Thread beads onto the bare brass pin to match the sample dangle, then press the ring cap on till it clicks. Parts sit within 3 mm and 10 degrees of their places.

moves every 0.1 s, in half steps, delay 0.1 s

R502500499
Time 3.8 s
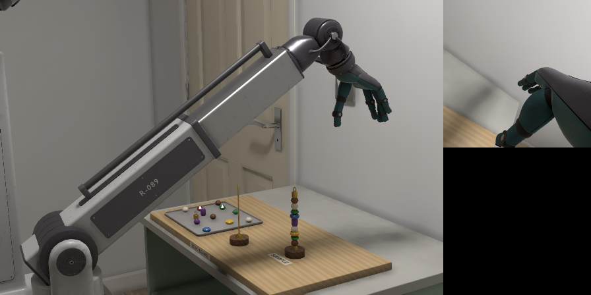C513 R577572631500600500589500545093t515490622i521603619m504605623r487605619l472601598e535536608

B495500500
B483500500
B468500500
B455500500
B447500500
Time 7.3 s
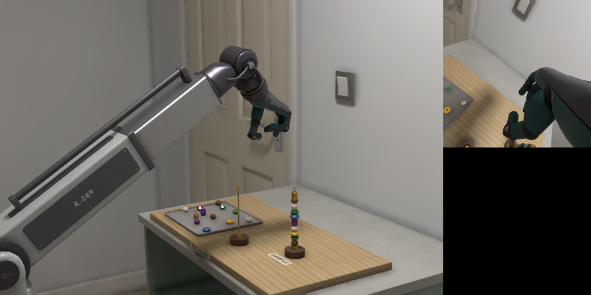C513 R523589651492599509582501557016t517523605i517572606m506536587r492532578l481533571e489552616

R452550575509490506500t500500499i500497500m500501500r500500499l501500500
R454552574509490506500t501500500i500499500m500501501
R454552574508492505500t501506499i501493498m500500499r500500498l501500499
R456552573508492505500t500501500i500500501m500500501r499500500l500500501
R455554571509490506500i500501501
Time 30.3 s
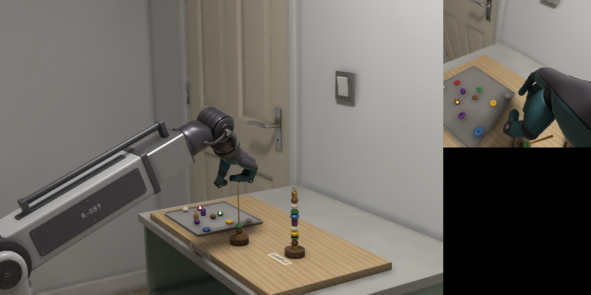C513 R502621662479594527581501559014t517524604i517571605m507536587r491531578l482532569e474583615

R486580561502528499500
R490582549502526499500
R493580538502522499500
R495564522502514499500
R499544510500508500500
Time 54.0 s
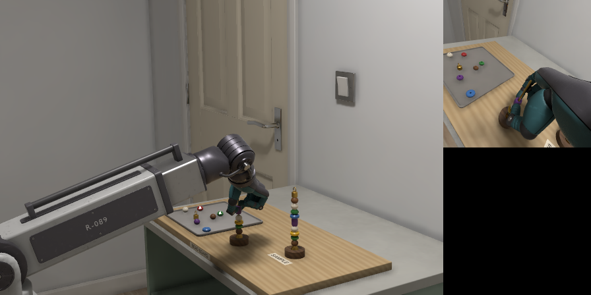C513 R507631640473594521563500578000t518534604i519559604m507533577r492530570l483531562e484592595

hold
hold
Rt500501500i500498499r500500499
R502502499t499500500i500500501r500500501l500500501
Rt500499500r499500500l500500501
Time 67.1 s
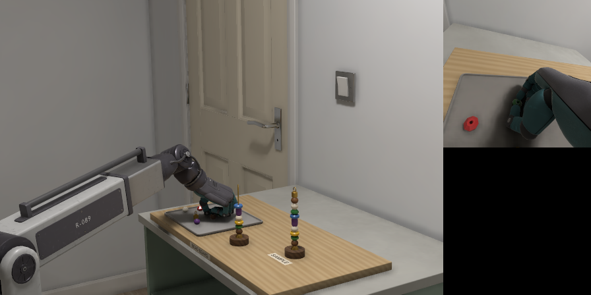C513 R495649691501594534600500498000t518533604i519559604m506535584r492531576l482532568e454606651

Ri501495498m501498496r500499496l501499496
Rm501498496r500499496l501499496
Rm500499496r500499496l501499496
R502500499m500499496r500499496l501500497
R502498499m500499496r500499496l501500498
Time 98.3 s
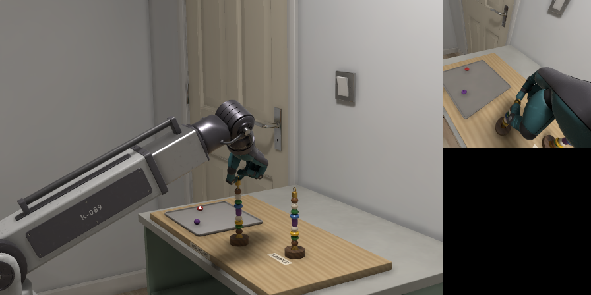C513 R507612640473594521562500578000t518535604i519558604m507533577r492530570l482531562e485576596

hold
hold
hold
R502502499
Rl501500501
R502504499r500500498
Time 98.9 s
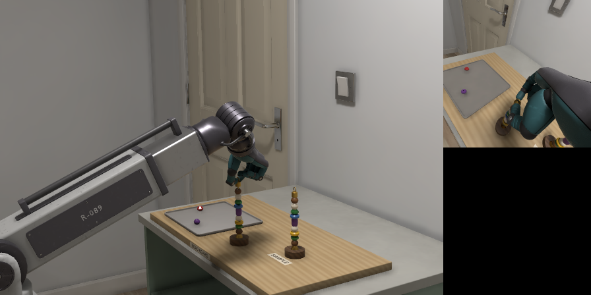C513 R507613640473594521562500578000t518535604i519558604m507533577r492530570l482531562e485576596

R502504499l501500500
R503506501
R503506501
R502508499i501495497m500500499
R502508499t499503498m500500498r500500497l501500500
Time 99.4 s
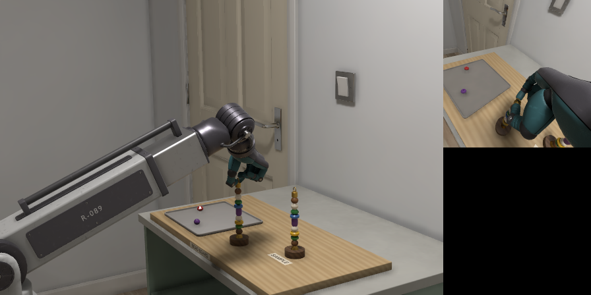C513 R507613641473594522562500578000t518535604i519558604m507533577r492530570l483531562e485577596

R502510499m500499497r500500496l501500498
R503512501t499504498i501494497m500499496l501500497
R503500501i501493497m500499496r500499496
Rt499504498m500500497r499500496l500500498
Ri502492496m500500498
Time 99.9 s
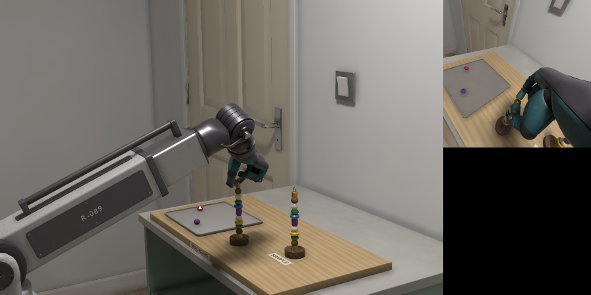C513 R507613640473594521562500578000t518536604i519558604m507532572r492529566l483531558e485577596

Rm500500498
Rr500500498
hold
Rt499502498i500494496l501500500
R502498499t499501499i499496497m500500502r500500499l501500502
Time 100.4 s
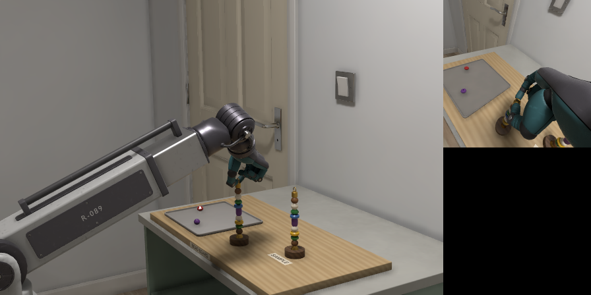C513 R507613641473594521562500578000t518536604i520558604m507532570r492529564l483531557e485577596

R502494499i500496497m500500504r500500501l501500503
Ri501495497m500501504r499500502l501500504
Rt500501498m500501504r499500502l501500504
hold
hold
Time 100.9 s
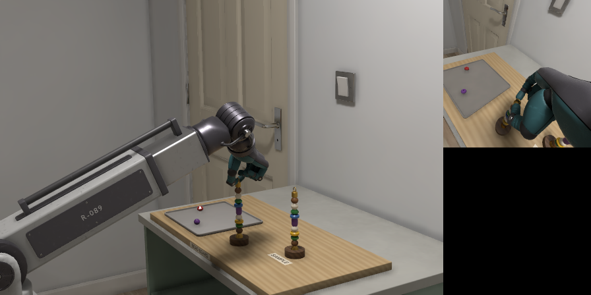C513 R507613640473594521562500578000t518535605i519557604m507533575r492529568l483531560e485576596

R502502499t500501499i500498499l500500501
R502504499t500501500i500501500m500500499r500500499l500500499
Rt500499500
Ri500501500
Rt500498500i500502501m500500501r500500501l501500501
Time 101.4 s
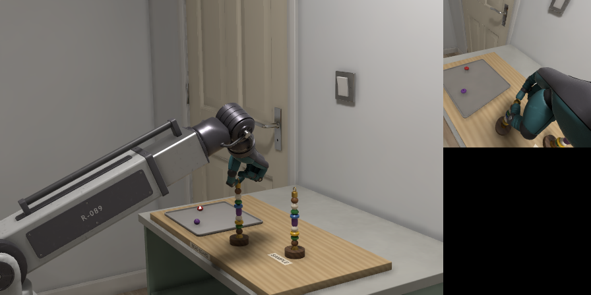C513 R507613640473594521562500578000t518535604i519558604m507533575r492529568l482530560e485577596

R502498499t500495501i499506501m500501503r500500504l500501504
R502488499t500493500i499509501m499502508r500501507l500501505
R500474500t499491501i498510501m499502508r500502506
R499450498t499491501i498510500m500501503r499502505l500501506
R493430493t499490502i499510500m500501503r499501504l500501506
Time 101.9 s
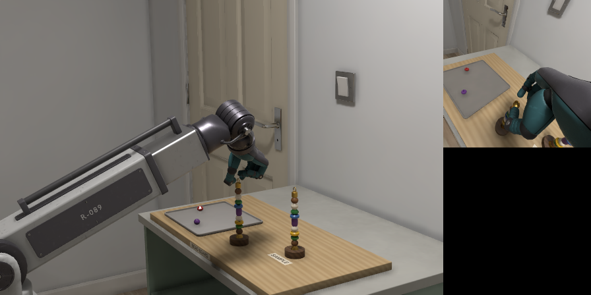C513 R507609640473594521562500578011t517526605i518569605m506535583r492530575l482531565e485572596

R477422479t499494501i499507500m500501503l500501505
R456426464r500500501
R441442452m500501502
R437460448
R445476454m500500501
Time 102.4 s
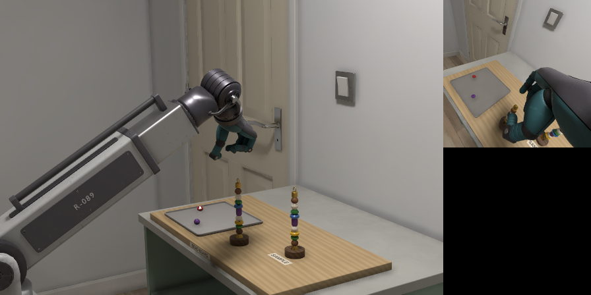C513 R496592632474594522562499578024t516518606i516577605m506536586r491531578l482532570e474559588

R458486467
R479494482
hold
hold
hold
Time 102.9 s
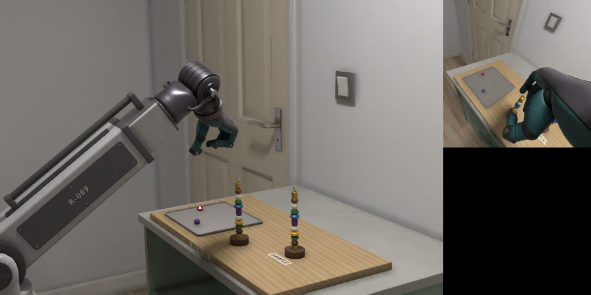C513 R489589627474594522562499578024t516518606i516577605m506536587r491531578l482532570e469557584

hold
hold
hold
hold
hold
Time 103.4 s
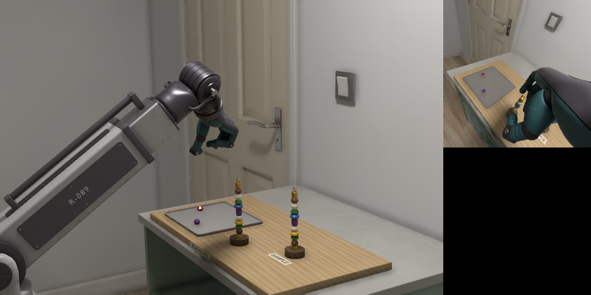C513 R489589627473594521562500578024t516518606i516577605m506536587r491531578l482532570e469557584

hold
hold
hold
hold
hold
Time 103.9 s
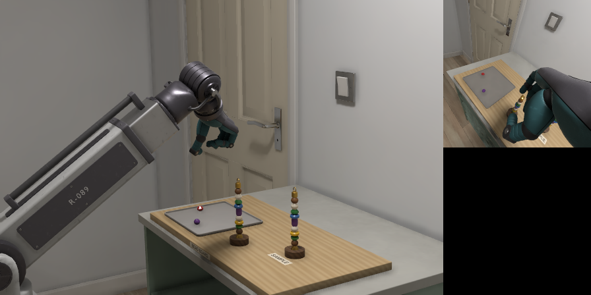C513 R489589627473594521562500578024t516518606i516577605m506536587r491531578l482532570e469557584

done
